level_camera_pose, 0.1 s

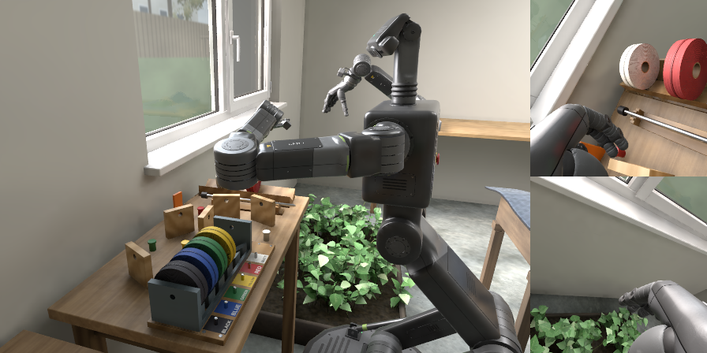R 307 230 1526, 0 100 0, -63 0 78, 96, tips 15 -12 123, 21 106 124, 4 106 125, -13 107 122, -28 104 102. L -67 364 1097, -10 99 -9, 67 0 -74, 35, tips 15 -22 125, 23 -72 126, 6 -72 126, -10 -40 66, -21 -39 60. Base. Camera 534, 0 33 94, 100 -1 0
R577558632500600500437500578096t500500500i500500500m500500500r500500500l500500500 L483591524490599491567500426035t500500500i500500500m500500500r500500500l500500500 B500500500

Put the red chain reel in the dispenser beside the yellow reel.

R577557632500600500437500578096 L486591540490599489579501439035m500501500
